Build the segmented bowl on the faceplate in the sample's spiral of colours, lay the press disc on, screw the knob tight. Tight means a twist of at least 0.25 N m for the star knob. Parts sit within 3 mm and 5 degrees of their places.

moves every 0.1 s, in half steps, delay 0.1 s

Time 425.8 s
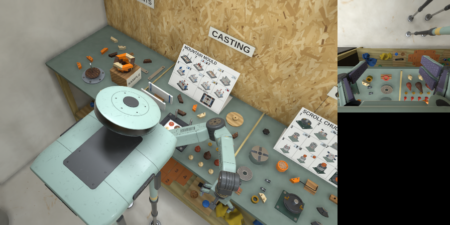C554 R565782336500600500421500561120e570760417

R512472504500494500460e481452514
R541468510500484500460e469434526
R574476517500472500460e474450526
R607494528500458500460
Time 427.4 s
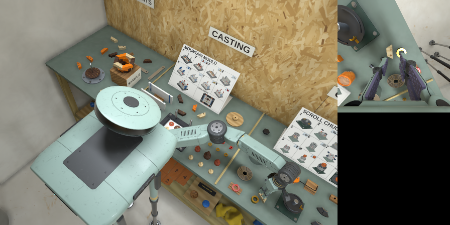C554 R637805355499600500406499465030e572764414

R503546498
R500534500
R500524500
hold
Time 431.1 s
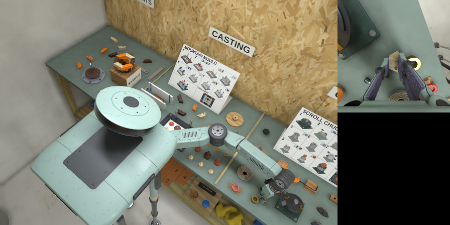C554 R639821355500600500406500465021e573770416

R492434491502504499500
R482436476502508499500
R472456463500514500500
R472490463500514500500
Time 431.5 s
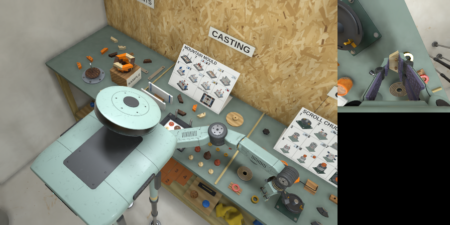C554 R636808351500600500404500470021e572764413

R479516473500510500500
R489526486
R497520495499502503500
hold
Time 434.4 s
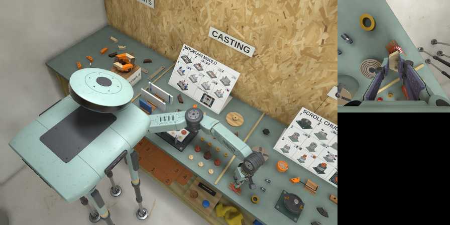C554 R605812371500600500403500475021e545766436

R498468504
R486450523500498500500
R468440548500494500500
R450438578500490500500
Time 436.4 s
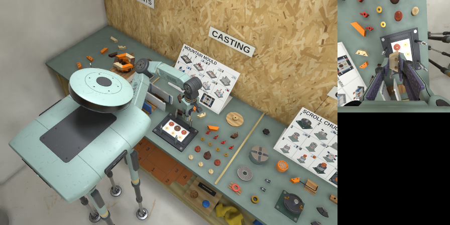C554 R533783460501600500423501436021e468754515

R396490595499484503500e340498503
R397490592499484503500e337494483
R396492590501484502500e336488463
R395492589501484502500e341496453
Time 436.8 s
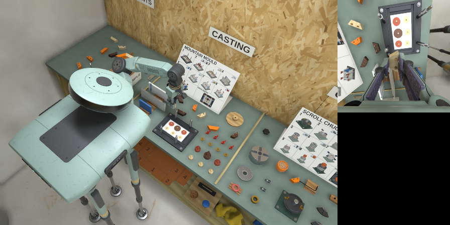C554 R513781478501600500431500428021e435753512

R390492589501484502500e352498439
R389492587501482502500e361494424
R390492585501482502500e373486409
R386492582501484502500e390494410
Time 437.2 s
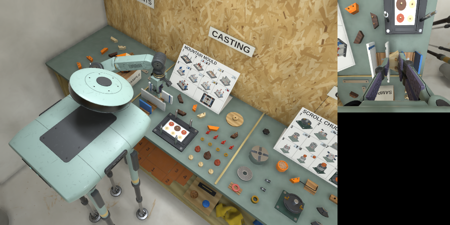C554 R487780498500600500441500419021e406752498

R387494579500484500500e409494410
R387494579500484500500e423494414
R386494578501484502500e438492419
R382494575501484502500e450498427
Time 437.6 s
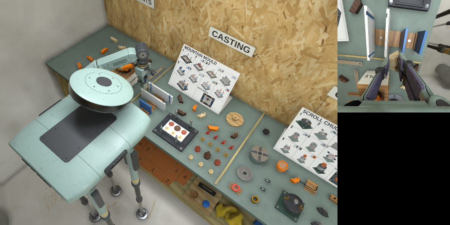C554 R467779512501600499449500414021e390752480

R379496575501484502500e461494433
R380498572501484502500e469500446
R382498571501484502500e476504461
R379498570501484502500e483504468
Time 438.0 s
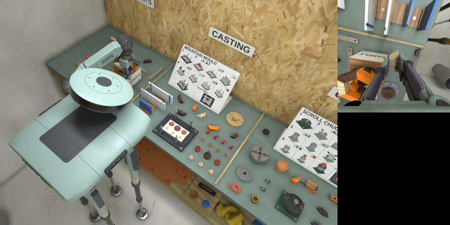C554 R440778528501600499461499408021e383752469

R373498569501484502500e485506476
R377500564503484501500e489510486
R375502564501484502500e495500489
R375506561501484502500e501496497
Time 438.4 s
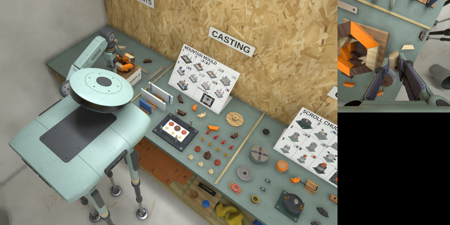C554 R418778539501600499470499405021e381753466

R373506560502484503500
R373510557502484503500
R373514557501484502500
R383522551501486502500
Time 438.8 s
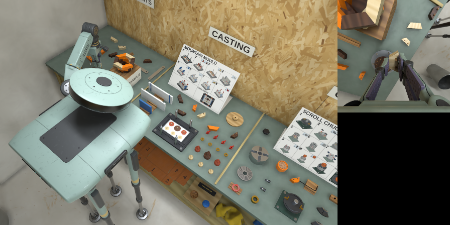C554 R392779551501600499481499402021e382754469

R400528541501488502500
R432536528
R466540517502496503500
R489536509
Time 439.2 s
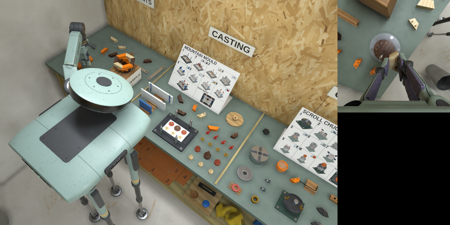C554 R377786557500600499486499401021e382757473

R497526502
hold
hold
R501500502
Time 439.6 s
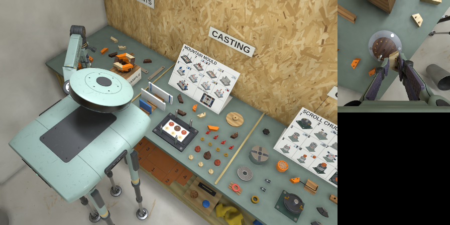C554 R377789557500600500487500401021e381759472

hold
R503502501
R503514498
R504528495
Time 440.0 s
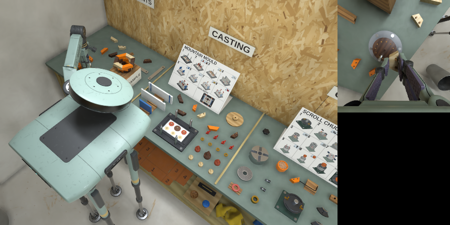C554 R377790557499600500487500401021e381759472

R501554497e488510484
R500572500e487512482
R501574502501500497500e486520485
R502564503
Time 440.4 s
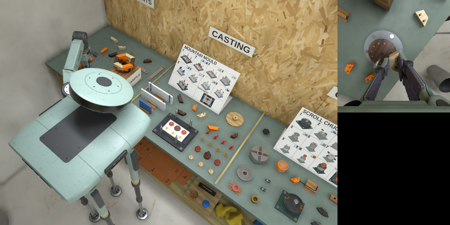C554 R378805557500600500487500401021e378763469

R500548504
R501536506
R500524504
R499520503
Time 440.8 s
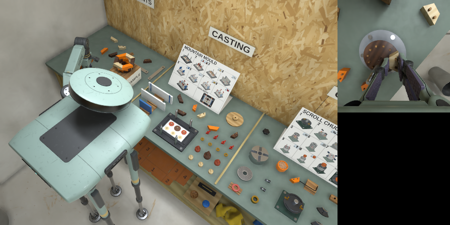C554 R378812558500600500487500401021e377767469

R500516500
R500518500
R501516502
hold
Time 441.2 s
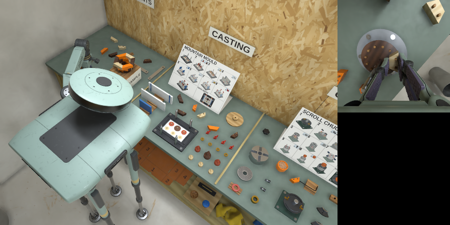C554 R378813558500600500487500401021e377768469

hold
R501506502500500500510
R501506502500500500505
hold
hold
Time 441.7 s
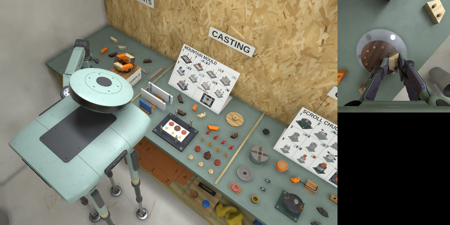C554 R378814557500600501487501401026e376768468

R501492502
R500474500
R500442500
R500412500
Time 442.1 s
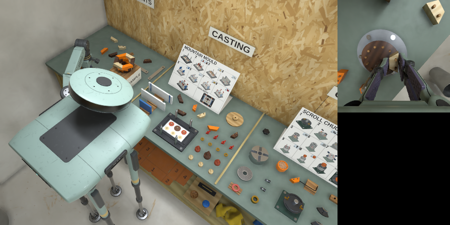C554 R378809557500600500487500401026e377766469

R502398499498502501500
R505400497
R524410485500508500514
R555426468500516500500
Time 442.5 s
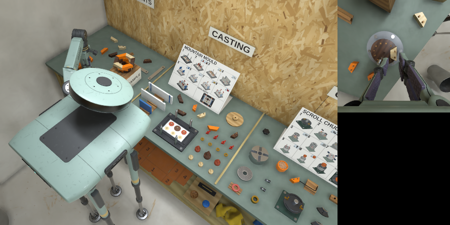C554 R379789556500600500485500401026e382756471

R584444450500526500500e493482469
R606460439500532500500e488492465
R613476435499534498500
R618482432497536499500e491502477
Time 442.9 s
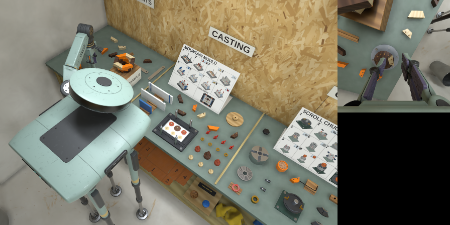C554 R396780547500600501467501405040e380753463

R619488431497536499500e491510489
R619492433499536498500e495506496
R623496433499538498500e501498502
R623498436499536498500e507494512
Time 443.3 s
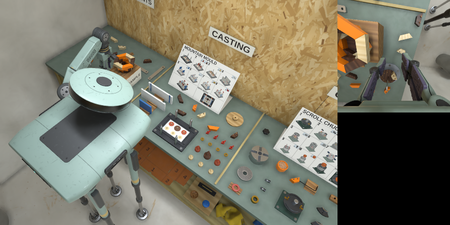C554 R420777533499600501445500417040e379753462

R623500436498536497500e513492520
R624502435498538497500e518488529
R625504436499538498500e523498549
R628504437499538498500
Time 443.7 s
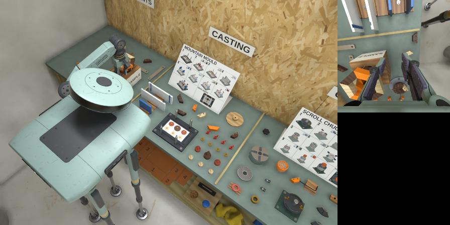C554 R448777518499600501423500436040e382751467

R628506437497538499500
R623506440497536499500e552494576
R625506439498536497500e565502589
R627508440498536497500e579504597
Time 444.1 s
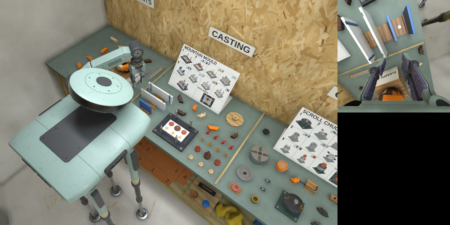C554 R471778507499600500410499456040e393749483

R627508443499536498500
R627510443499538498500
R627510443499538498500
R627510443499536498500e621480562
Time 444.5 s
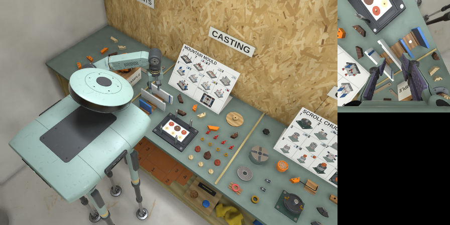C554 R499780494499600500401499484040e414745498

R626510445499536498500e632496564
R627512447498536497500e640502555
R629512446498536497500e652518552
R630514448501536497500e653518535
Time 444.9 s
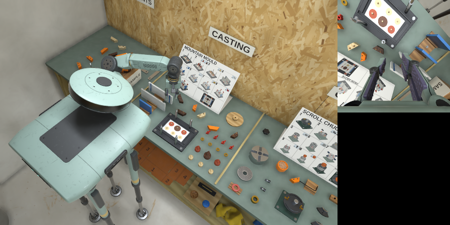C554 R521782484499600500400499505040e442744510

R632516447501538497500
R630516448501536497500
R628514449499536498500
R630518452499536498500
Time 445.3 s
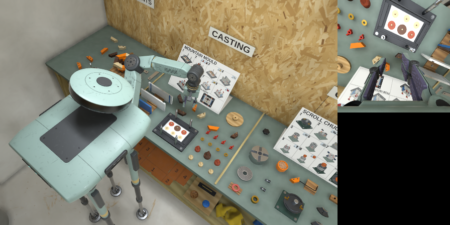C554 R551785472499600500406499534040e473745510

R629522453501536497500
R629522453500536496500
R629524453500536496500
R631528454501536497500
